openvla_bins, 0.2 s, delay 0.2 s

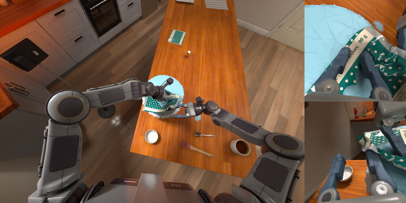R 124 53 532, -99 10 0, -10 -93 36, 36. L 98 -31 580, 69 12 71, 20 91 -36, 17. Base. Camera 727, 0 -36 -93

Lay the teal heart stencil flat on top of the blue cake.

128 128 128 128 128 128 129 128 125 129 128 128 128 61 128 128 128
